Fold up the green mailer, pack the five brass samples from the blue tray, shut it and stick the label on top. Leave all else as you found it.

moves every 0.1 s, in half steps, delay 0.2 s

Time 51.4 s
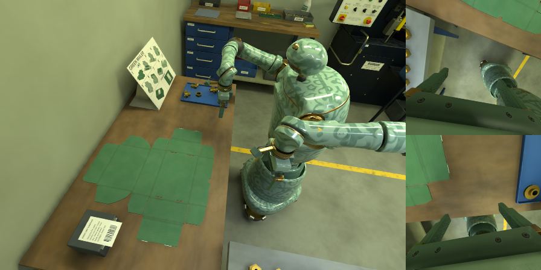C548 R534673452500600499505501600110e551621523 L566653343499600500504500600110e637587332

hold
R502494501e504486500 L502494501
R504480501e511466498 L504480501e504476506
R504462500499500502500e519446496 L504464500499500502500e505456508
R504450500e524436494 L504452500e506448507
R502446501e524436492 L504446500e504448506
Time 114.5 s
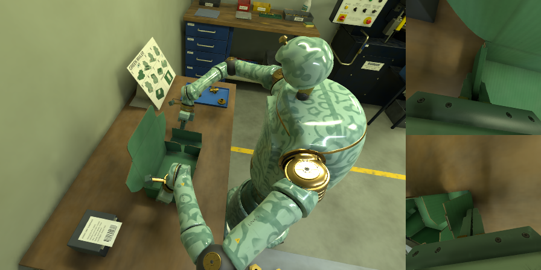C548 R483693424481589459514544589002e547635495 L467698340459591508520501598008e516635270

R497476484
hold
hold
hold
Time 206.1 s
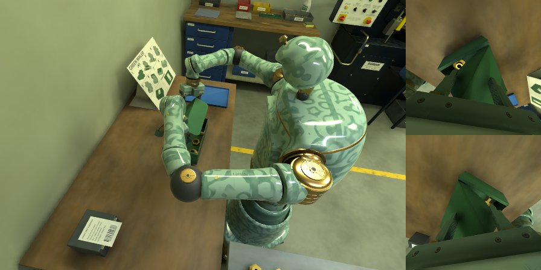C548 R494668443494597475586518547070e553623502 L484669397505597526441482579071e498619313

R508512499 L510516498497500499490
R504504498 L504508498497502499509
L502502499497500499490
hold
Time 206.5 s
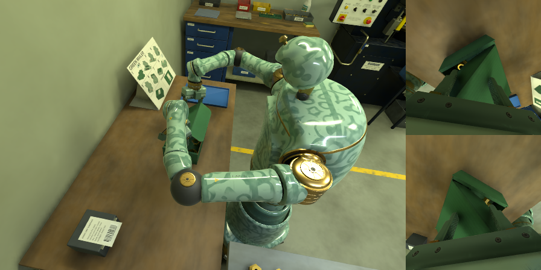C548 R496671442494596474587518547070e555625503 L486672397505596526441482579070e498621312

L502500499500500500505
hold
hold
hold
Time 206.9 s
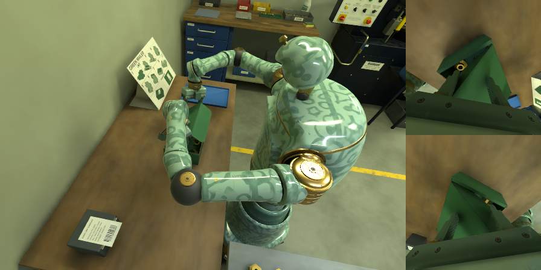C548 R496671442495596474587517547070e555625503 L487672397506597525441483579070e498621312

L500500500500500500497
hold
L498478494
L494440487
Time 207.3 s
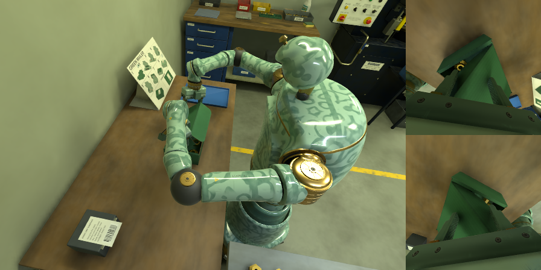C548 R496671442495597474587517547070e554625503 L486672397506597525441483579068e498621312

L500410480
L515406478
R504504498501490502500 L537422490496512506503
R501506502502478504500 L559448511487534516500
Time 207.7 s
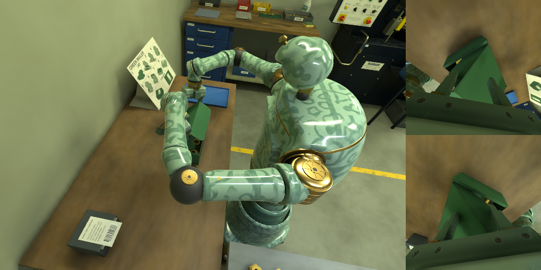C548 R496671442494596474587518547070e555625503 L486659394506597525441483579068e498614310

R499504503501468506500 L576470530482550523460
R499504503501464508500 L586486541480554524460e504468575
R499504503501464508500 L585498544482554523460
R498502501503464507500 L583506547483554525469
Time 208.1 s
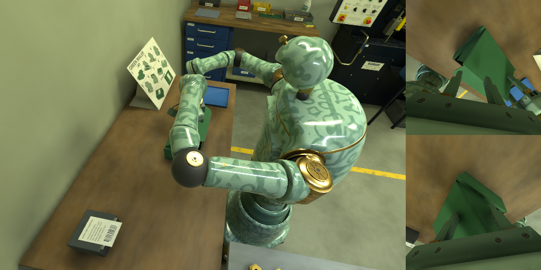C548 R495671443494596474577521561070e555626503 L500649397498599515467485593035e499603315

R497502499504464509500 L575520546483552525500
R497502499502464510500 L564538542484548522500
R497502499501464508500 L542552532489536516500
R497502499503462507500 L513560514e499546529
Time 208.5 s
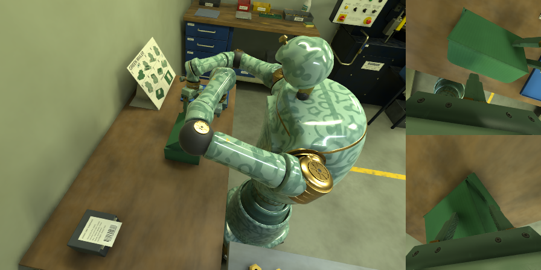C548 R494672444494596474557524579070e554628502 L517653408484599505508497600000e502598334

R497502497502470506500 L487560506e492556506
L473554503e490556498
L472544506e492544492
L474534505e496532495
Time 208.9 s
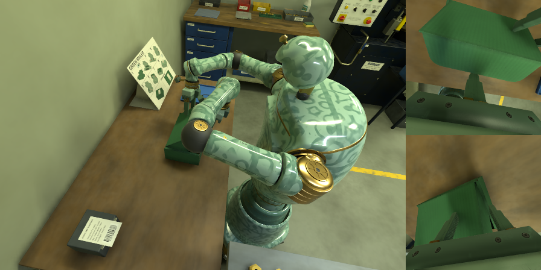C548 R493672444495596474536526589070e553629501 L518665411480598503519501598000e503606342

R506502498 L477526503e498526494
L479526502
R510506498 L484526503
R515510495 L496526502
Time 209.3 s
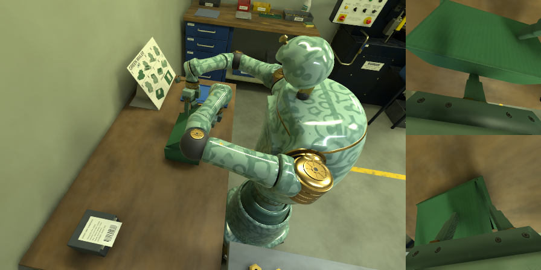C548 R493672444495596474536526590070e553629501 L512673412480598503519501598000e501614342

R518512497 L504526500
R518512497500498500500 L506526499
R518514497 L506522498
R516516497 L506516498
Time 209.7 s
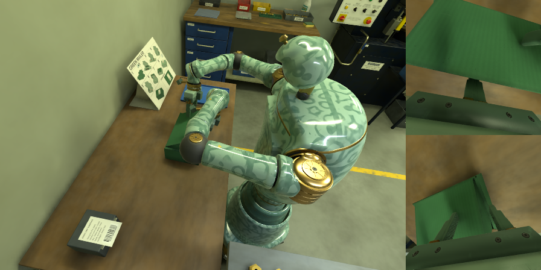C548 R496674443495596474536526589070e555630502 L511679412480598503519501598000e501618342

R514512496 L504510498
R508506499
hold
hold
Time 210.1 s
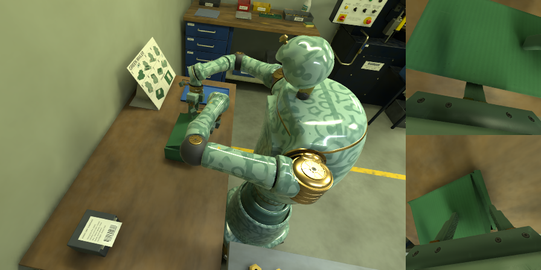C548 R498677443495596474536526589070e557631503 L512682412480598503519501598000e502621342

L513476484
R504504500 L521454463
R510510498 L505436437e484452444
R518518497 L480430415e483454416
R518524497 L460440402e487464394
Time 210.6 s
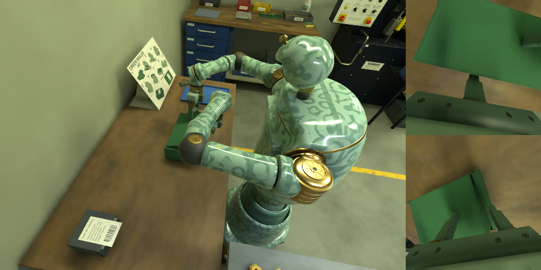C548 R498677443495596474536526589070e557631503 L514677408480598504519500598000e501616339

R518526497 L446454397497500499527e495474382
R516526497 L436472397e503496381
R514526498 L429488398497504503500
R510522498 L424498396495526518500
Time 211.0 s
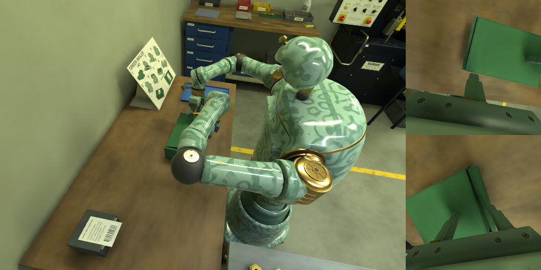C548 R501681442495596474536526589070e559634504 L506665389480598504519500598010e498609317

R506518499 L425498397492548532500
L425498397490556542500
L425498397490558543500
R504498500 L423498398490558543500
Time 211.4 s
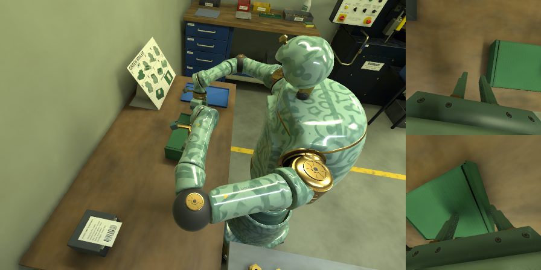C548 R503686442495596474536526589070e560635504 L490663367469595506537506593027e502614291

R504490500 L426498399490558543500
R500480500 L426498399490558543500
R498472501503496501500 L426498399490558543500
R499470503502476506500 L427498403490556542500
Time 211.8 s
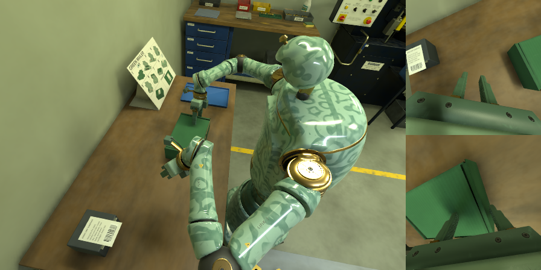C548 R503685442495596474536526590070e560635504 L474663345446582519568528568027e519626264

R499472503502456510500 L432496409491554539500
R495478504502452510500 L442496421494546535500
R493482503503458507500 L451496432496538530500
R493486503503464507500 L457496440496534526500
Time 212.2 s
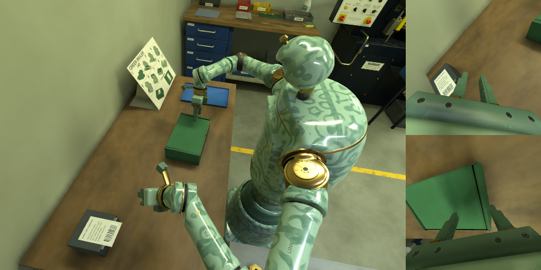C548 R503679442495597474519526595070e559632504 L458663324437567539577554533027e541625248

R493486505503466507460 L457498442495532524500
R492486508503466507460 L460506443495532524500
R492488506501466508460e494508496 L464512446495532524500e492528506
R490490507502464510463 L464514446496532526500e483540512
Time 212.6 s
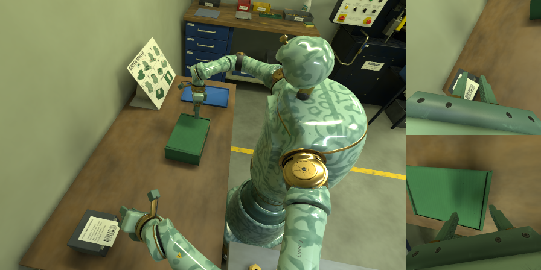C548 R501675443497597475488524596068e557632503 L448663310437556554571570510027e546624245

R486488508504458509500 L477530453496528521500e489546514
R483486512505448511500 L497554464497516514500
R480486513504440514500 L510564478499506507500
R479488516504438514500 L514550492
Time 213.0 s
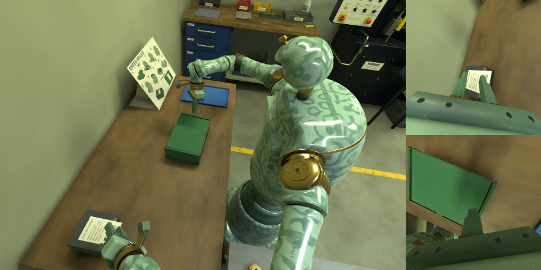C548 R499673444497597476460520589000e556633502 L441667299443548566559581492027e543631247

R480488515505438515500 L511530500
R483490512505436515500
R486490508505436515500
R490494507505438515500e492516491
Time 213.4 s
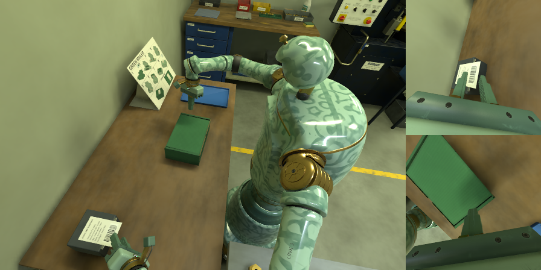C548 R494670448497598478422512561000e553634500 L443678296443547568556582490027e545636248

R495496504505452511500
R499498503502476506500
hold
hold
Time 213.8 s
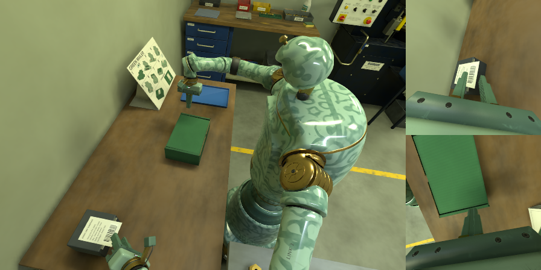C548 R492669449497598480402501522000e552636499 L443679296443547567556582490027e545636248

L500500500
L498510501
L494526501
L483532507
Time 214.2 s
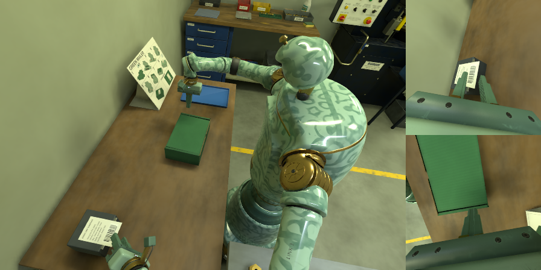C548 R492669449496598480402500519000e552636499 L443679296443547567556582490027e545636248

L473524518
L469512524
L473504523
L483498516500500500473
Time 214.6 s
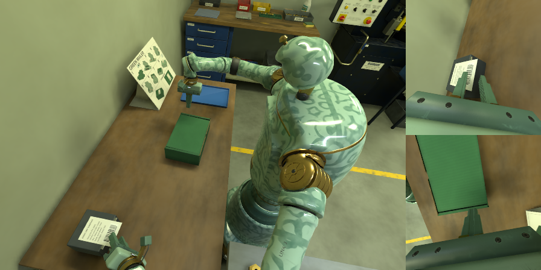C548 R492669449496598480402500519000e552636499 L439685298443547568556582490027e541641251

L494490507
L500486500
hold
hold
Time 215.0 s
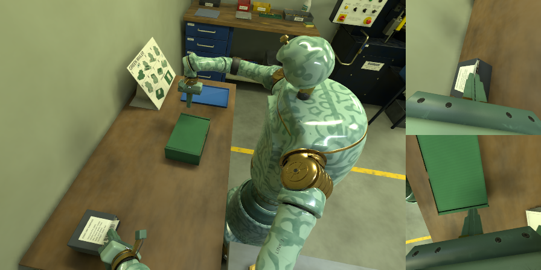C548 R492668449496598480402500519000e552636499 L435682301443546568555583491000e537643254

hold
L506494499
L510480498
L513458499
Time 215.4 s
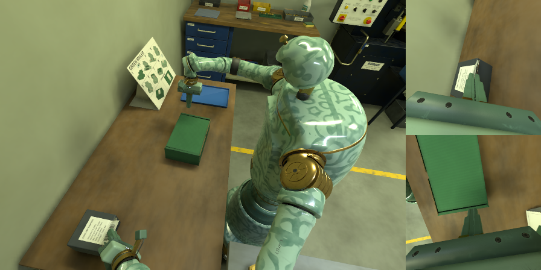C548 R492669449496598480402500519000e552636499 L435682301442546568555583491000e537643254

L515444500
L522430515
L531424532
L543444560500502500500
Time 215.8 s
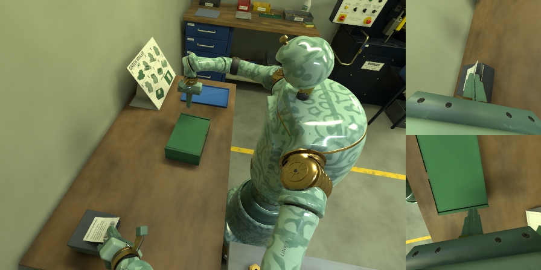C548 R492669449496598480402500519000e552636499 L438673301443547568556582490000e539638251

L553474582
L555490592
L556496593502502499500
L556494593502504499500
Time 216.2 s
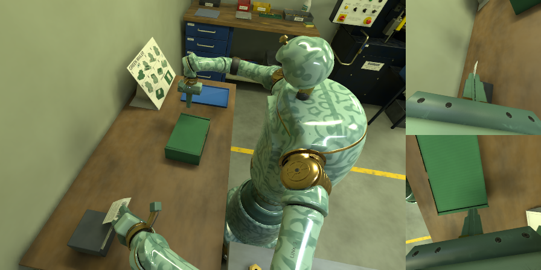C548 R492669449496598480402500519000e552636499 L448663316443547568556582490000e544631247

L558494593
L556496593
L557496595500502500500
L556496594
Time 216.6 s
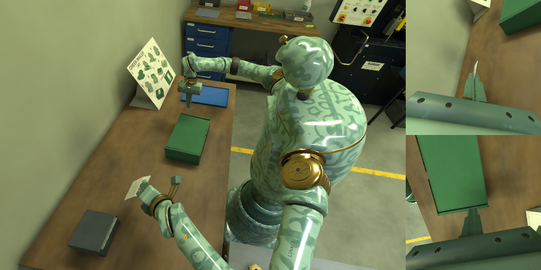C548 R492669449496598480402500519000e552636499 L460662336444546569556582489000e543630248

L555496592
L555494592
L555494592500502500500
L555494592
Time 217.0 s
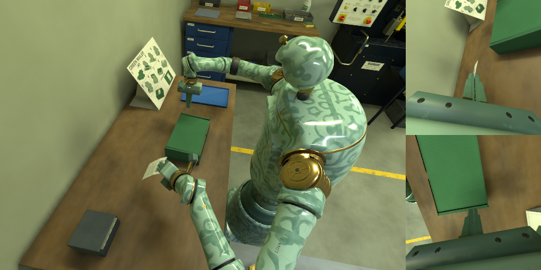C548 R492669449496598480402500519000e552636499 L472661357445547569556582489000e536638253

L556494594
L552496595
L548498597
L545502598
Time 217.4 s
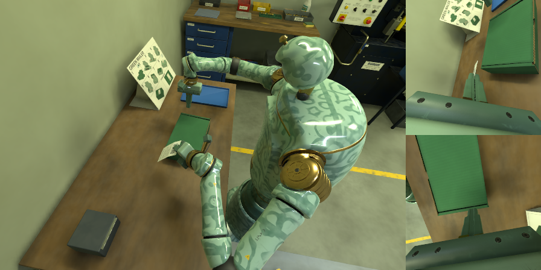C548 R492669449496598480402500519000e552636499 L484660377446547570555582488000e526651267

L540504598500502500500
L539504601
L536506598
L532506589
